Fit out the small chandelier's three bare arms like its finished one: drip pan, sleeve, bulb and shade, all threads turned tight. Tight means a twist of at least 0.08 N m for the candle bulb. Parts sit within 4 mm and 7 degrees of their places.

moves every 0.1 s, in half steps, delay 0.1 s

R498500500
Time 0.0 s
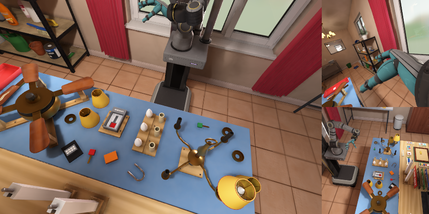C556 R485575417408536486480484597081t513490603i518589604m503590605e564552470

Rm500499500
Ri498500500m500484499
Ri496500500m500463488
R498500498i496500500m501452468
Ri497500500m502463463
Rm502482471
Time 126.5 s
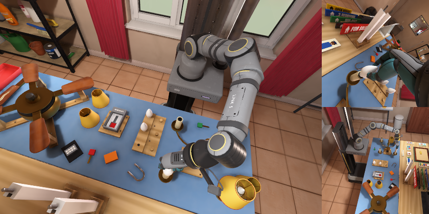C556 R512625274500600499402500522012t513522605i512555606m506537553e566573346

hold
R499502504502504500500
hold
hold
hold
R498498502500500500500
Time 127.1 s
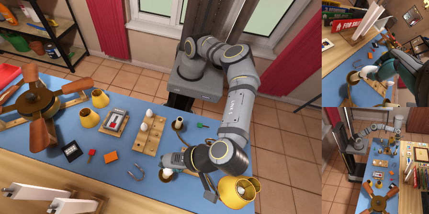C556 R512625274500600499403500526012t513522605i512555606m506537553e564575345

hold
hold
hold
R498498502500500500500
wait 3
R498500502504486499500t500511498i501492498
R498502502504470499500t500503499i500498499
R498500502504436499500t500499500i500501500
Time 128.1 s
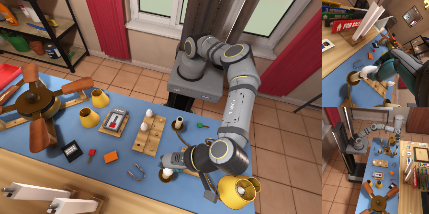C556 R512625274500600499402500521013t513521605i512555606m506537553e565574346

R500500502502404500500t500499500i500501500
R500500502500380500500t499499500i500502500
R502502504500368500500t499498500i500503500
R501504504500366500500t499495500i500507500m500500502
R500504502500366500500i500505500m500499505
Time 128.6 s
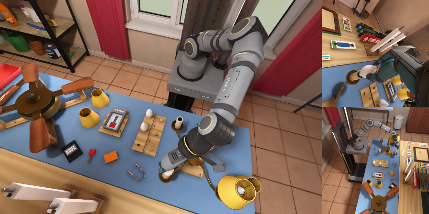C556 R512626275501600501415501447018t513518605i512560606m506537553e565556358

R502500500498370500500t500498500m500500505
R502494498496374501500m500500505
R500488498496376501500m500500505
R500488498496376501500m500500502
R499488496496372499500i501498500m499500503
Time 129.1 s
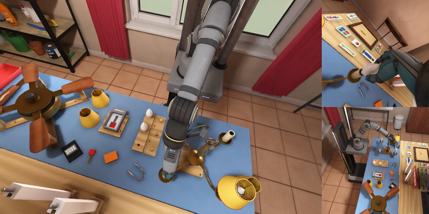C556 R513627275500600502486502401022t512516605i512564606m506537561e539547367

R501492496496366499500m499500502
R500494498496364497500
R500496500496366497500m500500502
R498498500496380499500i499500500m500500502
R496500502498402498500
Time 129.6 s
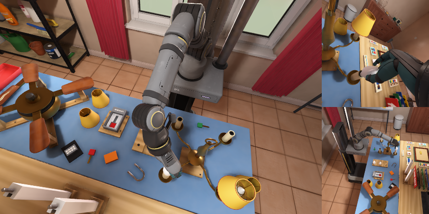C556 R513625274500600500570500428021t512516605i513562606m505536563e520559361

R496500502500436498500m501500500
R499500504500466500500m500500499
R500500502500486500500
hold
hold
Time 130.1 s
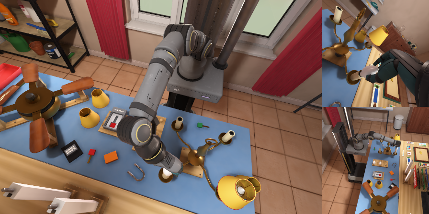C556 R513626275500600500587500451021t512516605i512562606m505536562e517567357

hold
R498500500500504500500t500507500i500494500
R498500500500510500500
R498500500500522500500i500493500
R500498500500538500500t500506500
R500498500500570500500t501504499i501494499e531436538
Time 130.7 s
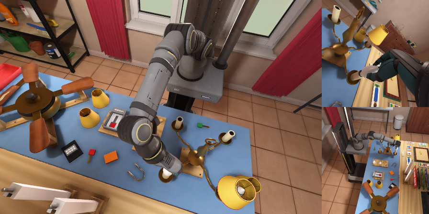C556 R513626275500600500584500445014t512521605i512558606m505536562e518564358

R500500500500598500500t501509497i501490497m500500498
R498500500500620500500i501491498m500500497
R498500502500628500500t501510498i501491498
R496500502500630500500t501511498i501491498m500500497
R496500502500626500500t502512497i502488497m500500497
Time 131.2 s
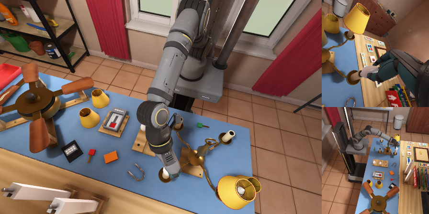C556 R513626274500600501528501404012t512522604i512557606m505536559e530549367

R496502501498622500500t502512497i502486496
R496502501498618500500t502513496i502483495m500500497
R496502501500620502500t501514496i502482495
R496500501500624502500t501516495i503481494m500500498
R496498501501628504500m500500498e638570444
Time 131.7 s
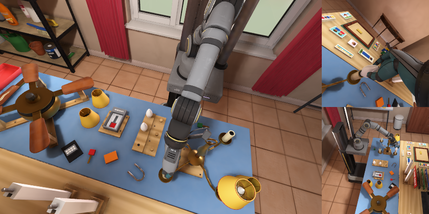C556 R513626274502600500446502416011t514523604i512558606m505536555e554549363

R496498501501632506500t499516495m500501498
R498498500501632506500
R498498502503630506500
R500500502502616504500
R499500504502598504500
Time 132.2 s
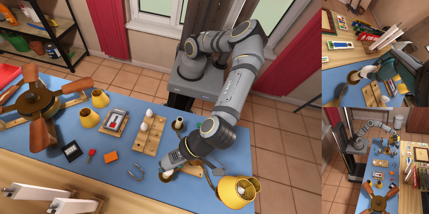C556 R512626274501600499401501489012t511521605i514555605m505537553e568567350

R501500506502564502500t504518495i501485495
Rt506519495
R501502506502514500500
R501502504
hold
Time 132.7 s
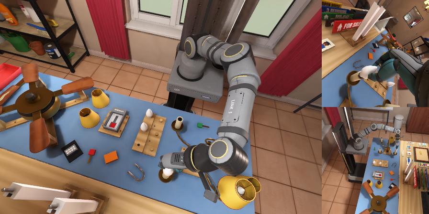C556 R512626274500600499403500525011t510522604i513554605m505537553e564574345

Rt507518495i502486496
Rt504509498i501493498
Rt499500500i500499500
Rt500499500i500501500
Rt500499500i500502500
Rt500498500i500502500
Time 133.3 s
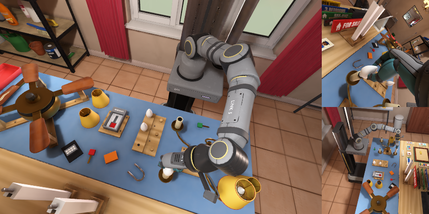C556 R513626275500600500403500525016t510519605i513557605m505537553e564575345

Rt500498500i500502500
Rt501493500i500507500m500499503
Rt502495500i500508500m500499506
Rt502497500i500505500m500499507
Rt502500500
Rm500501504
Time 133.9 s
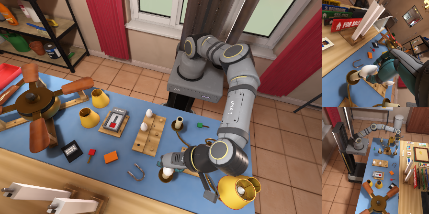C556 R513626275500600500403500525023t512515605i513564605m505536560e564575345

hold
hold
Rm500500501
hold
R496498501
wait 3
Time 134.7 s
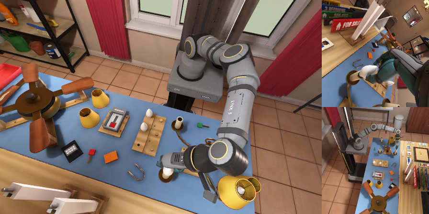C556 R512626275500600500403500525023t512515605i513564605m505537562e564575345

hold
R498500500500488500500t500503500i500498500
R498500500500474500500t501508499i501493499m500500499
R498498500500448500500t500503500i500498500m500499500
R500498500500426500500t500499500m500500501
R498498500500410500500t500497500m500500501
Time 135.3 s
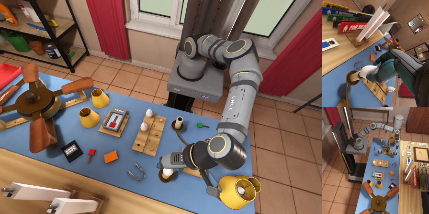C556 R512626274500600500400500503018t513518605i513561605m505536562e567569349

R500500502500404500500
R500500502500412500500i500501500
R500500500498426502500
R500498500498450500500
hold
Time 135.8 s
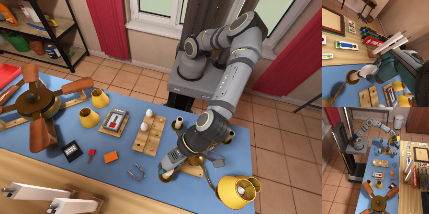C556 R512626274500600500414500449021t513516604i513562605m505536563e565556358

R498498500500490500500
hold
hold
R498500500500504500500t500503500i500498500
R498500500500508500500t500509500i500492500
R498500500500522500500t500502500i500497500
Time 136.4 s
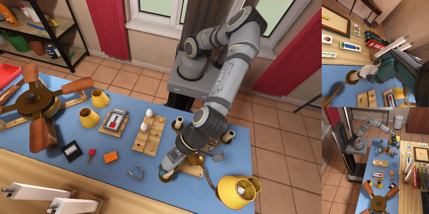C556 R512626274500600500416500446019t513517604i513562605m505536563e565555359

R500500500500536500500t500507499i500494499m500500499
R498500500500558500500t500499500i500497500
R498500500500574500500i500498500
R498500500500586500500t501505499i500496499
R500500500500588500500t502513497i501491497m500500498
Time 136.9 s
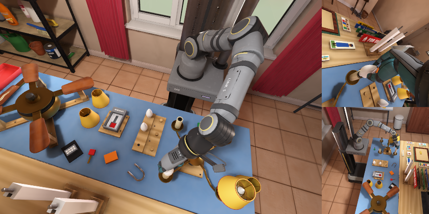C556 R512626275500600500403500476015t512520605i513557605m505536562e569564353

R498500500500580500500t502515496i501489497m500500497
R498500500500566500500t503515496i502489497
R498500500500544500500t505515496i502489497m500500497
Rm500500497
Rt508514496
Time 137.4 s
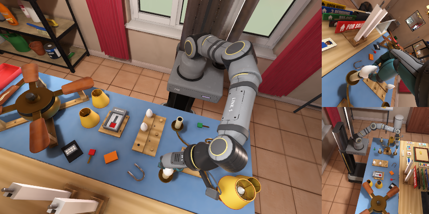C556 R512626275500600500403500523010t508523604i514554605m505536558e564574345

Rm500500497
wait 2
Rt505507499i500494499
Rt500501500i500500501m500500501
Rt500499500i500501500
R498502500t500499500i500502500
Rt501498500
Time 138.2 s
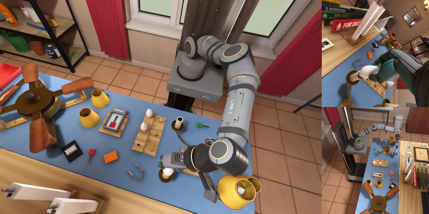C556 R512626275500600500403500525013t507521604i514556605m505536556e564574345

Rt501497500i500503500
Rt503494500i500506500m500500503
Rt504494500i499506500m500500504
Rt504496500m500500505
Rt503499501m500500504
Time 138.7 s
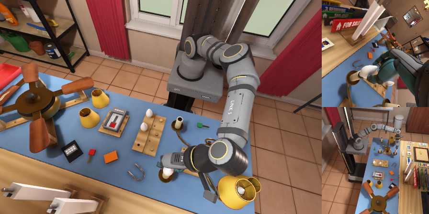C556 R512626275500600500403500525022t511515604i514563605m505536559e564574345

Ri499501500
hold
hold
R498488500t500497500i500503500
R498474500t500496500i500504500
R498452500
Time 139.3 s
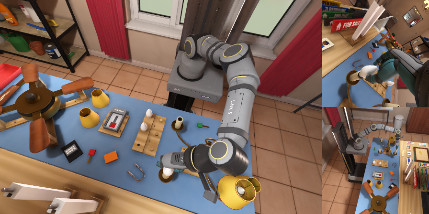C556 R512624274500600500403500525025t512513605i513565605m505536562e564574345

R497436504
R486424520
R473424540
R454452568e524444541
R438486595
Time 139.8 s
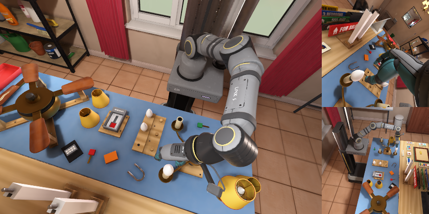C556 R509611279500600499403500525028t512512605i513567605m505536562e564567349

R428514612
R425526621
R430528612
R438526599
R450520579
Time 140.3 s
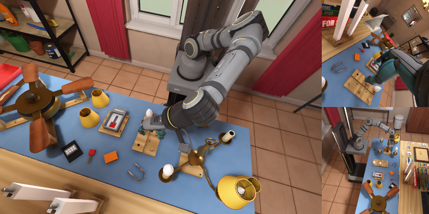C556 R495615301500600499403500525028t512511605i513567605m505536562e568556360

R463516559
R477510537
hold
hold
hold
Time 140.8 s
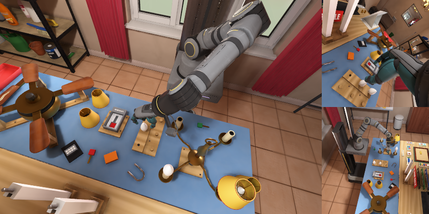C556 R491617309500600500403500525028t512511605i513567605m505536562e568553363

hold
R498502500
R498514500e500518498
R498532500e500536498
R498552500e502552498
R498566500e501560496
R498568500e501560496
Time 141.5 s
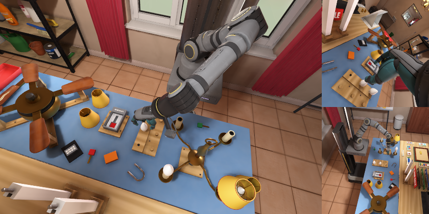C556 R491623309500600500403500525028t512511605i513567605m505536562e568560362

R498560500e500558498
R500556500e500556500
R500554500e498556500
R500550500e498556502
R498540500e499550504
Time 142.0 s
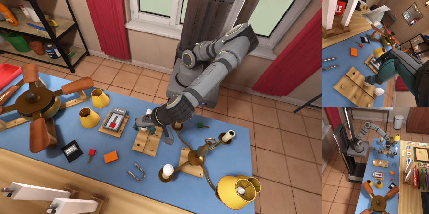C556 R491636309500600500403500525028t512511605i513567605m505536562e568571362

hold
hold
hold
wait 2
R498504500502500498500
R497512504503496494500
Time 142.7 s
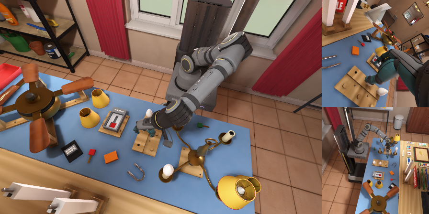C556 R491639309500600500403500525028t512511605i513567605m505536562e568575363

R492528513508490485500
R489548524511480476500
R488566534514470466500
R491576539514460456500
R496578545512450450500
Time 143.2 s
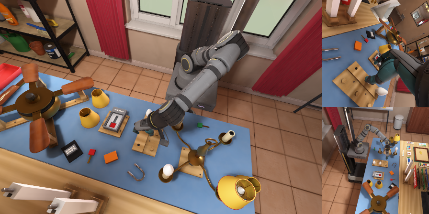C556 R490647313513599507402512514028t512511605i513567605m505536562e560573363

R502574546505442447500
R510562543495434448500e412468536
R513546537486426453500e412466550
R514526530477420465500e419464563
R511508523469418476500e433466571
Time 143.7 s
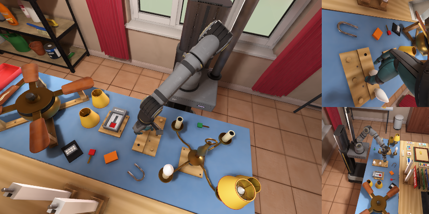C556 R492660322541589520415545473028t512511605i513567605m505536562e543567369

R506490517464418490500e448468577
R500476514462422503500e462472580
R492466513464426515500e478474577
R486460514467432524500e491478572
R482460514474440530500e502482564
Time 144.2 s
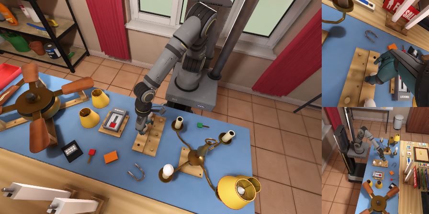C556 R493658326532593519445535424028t512511605i513567605m505536562e536561385

R481462512480448531500e511486553
R481468512486458530500e514490543
R485476510489468526500
R489484507492478519500
R492490503
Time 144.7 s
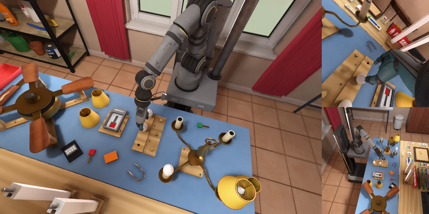C556 R489651328507599514468515407028t512511605i513567605m505536562e538559393

R496496502499494506500
R498498500
hold
hold
hold
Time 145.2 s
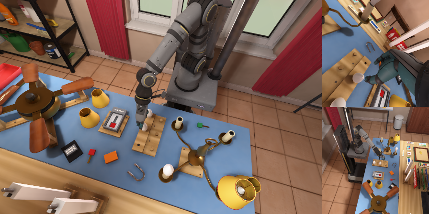C556 R488650328503599513471513405028t512511605i513567605m505536562e539559394

hold
hold
R500502500
hold
hold
R500500498
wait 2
R498500500
R493498507496498501500
R488496516490496501500
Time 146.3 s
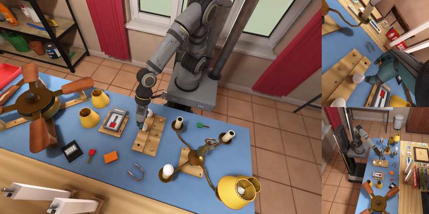C556 R488651328503599513471513405028t512511605i513567605m505536562e539559394

R479494527484494502500
R476496531482494504500
R478502529484496504500
R484510518488496504500
R491512509492498501500
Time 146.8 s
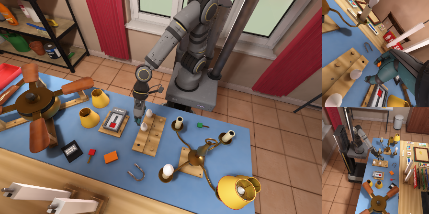C556 R484650333500600503474503404028t512511605i513567605m505536562e539558396

R496510502
R498506500
hold
hold
hold
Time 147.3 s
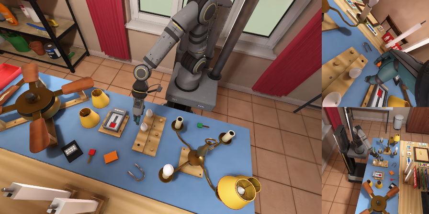C556 R484652334500600500475500403028t512511605i513567605m505536562e539558396

R506514499
R514528496
R520548495
R521560493
R520566495
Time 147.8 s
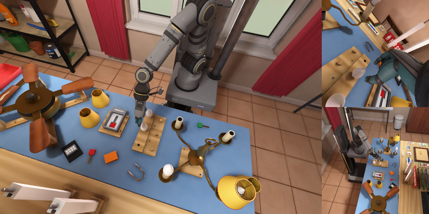C556 R486658333500600500475500403028t512511605i513567605m505536562e536559394

R514560496
R506544499
R502530500
hold
hold
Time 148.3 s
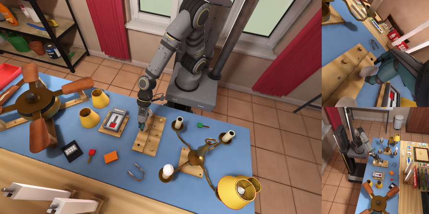C556 R488667333500600500475500403028t512511605i513567605m505536562e532561390

hold
hold
Rt500504500i500497500
Rt500509500i500492500
Rt500513500i500488500
Rt500512500i500488500
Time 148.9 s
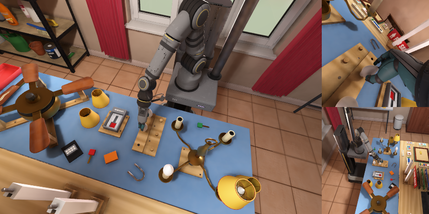C556 R488667333500600500475500403018t512518605i513561605m505536562e532561390

Rt500503499i500497499
Rt501506498i501494498m500500498
Rt501511497i501490497m500500497
Rt501511497i501490498
R500498498t501511497i501490498m500500497
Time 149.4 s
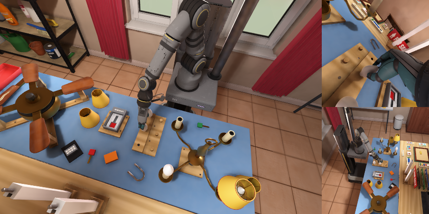C556 R488667333500600500475500403012t513522604i513557605m505536559e532561390

R500488498t501511497i502489497m500500497
R500478498500498500500
R500464500500496500500m500500497
R500456500500490500500
R504452499500480500500
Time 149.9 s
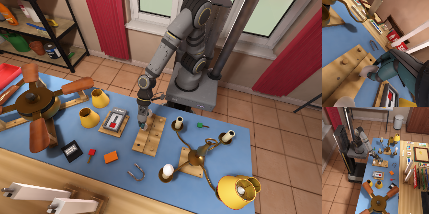C556 R488662333500600500476500403011t513523604i513557605m505536555e535560392

R508454499500470500500m500500498
R512456498500462500500
R516456498500456500500
R520456497500452500500
R524456497500452500500m500501499
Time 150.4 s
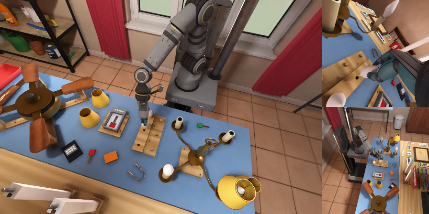C556 R491652332500600500505500400011t513523604i513557605m505537554e537559395

R526458499502452500500
R528458498502452500500
R528458496502452500500
R530460496500452498500
R530460496500452498500
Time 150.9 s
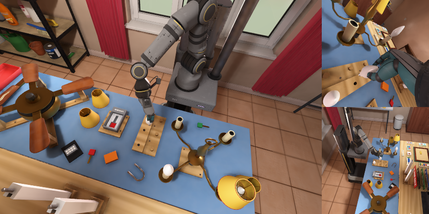C556 R496645332499600500535500406012t513523604i513557605m505537553e538558396

R532462496500452498500
R532462496500452500500
R532462496500452500500
R532462496500452500500
R532462496500452500500
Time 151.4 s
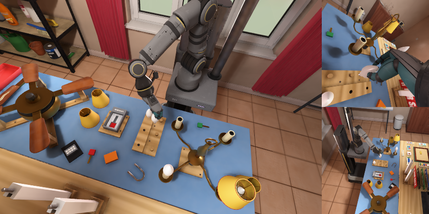C556 R503636331500600500566500425012t513523604i513557605m505537553e539558395

R534462496500452498500
R534464496500452498500
R534464496500452500500
R534464496500452500500
R534464496502452500500
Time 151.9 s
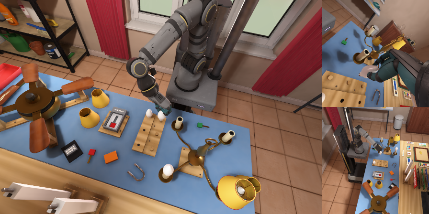C556 R510630330500600499586500448012t513523604i513557605m505537553e538559394

R534464496502452500500
R534464496502452500500
R536464495500452500500
R536466497500452498500
R538466497500452498500
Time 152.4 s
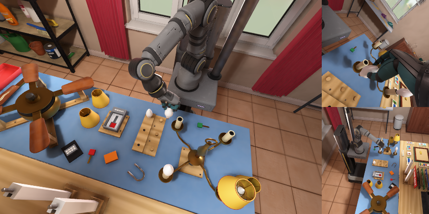C556 R517622330500600500598500479012t513523604i513557605m505537553e538559392

R538468497500452498500
R538470495500452500500
R540472495500452500500
R540476495500452500500
R538488495500456500500
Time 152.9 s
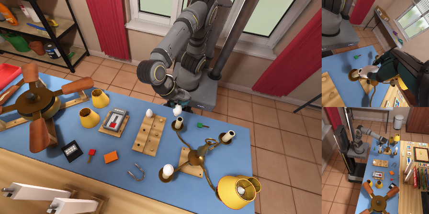C556 R525617329500600500599500513012t513523604i513557605m505537553e538560389

R530502496500462500500
R520512497500470500500
R510516499500478500500
R504516499
R502514500
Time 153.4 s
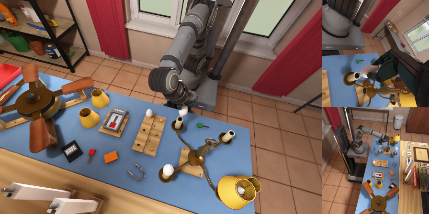C556 R529618328500600500594500533012t513523604i513557605m505537553e538560387

hold
hold
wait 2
R498502500
R496504501
R496510501
